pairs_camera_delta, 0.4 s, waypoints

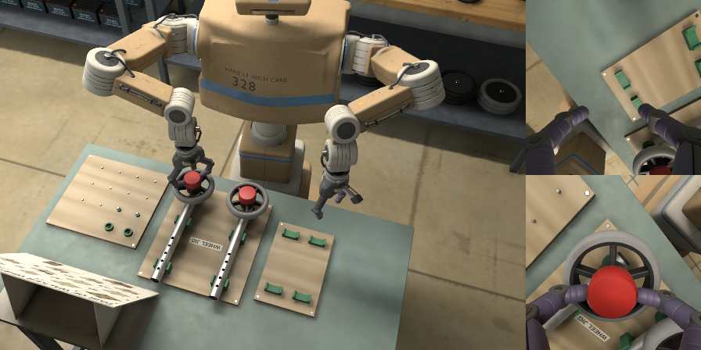R -206 17 1533, 0 59 81, 88 -38 27, 45, tips 0 -32 132, 0 29 130. L 178 86 1393, -1 59 81, -73 54 -41, 57, tips 0 37 146, 0 -36 147. Base. Camera 1344, 1 -59 -81

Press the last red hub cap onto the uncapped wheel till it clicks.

R: position x=+1 y=+7 z=+10 rotation rx=-0.5 ry=-0.4 rz=+0.3 grip=-14 thumb thumb_x=+0 thumb_y=+20 thumb_z=-10 index index_x=+0 index_y=-30 index_z=-15 | L: position x=+0 y=+0 z=+0 rotation rx=+0.0 ry=+0.1 rz=-0.1 grip=+1 thumb thumb_x=+0 thumb_y=+0 thumb_z=+0 index index_x=+0 index_y=-1 index_z=+0 | base forward=+0 left=+0 turn_left=+0.0
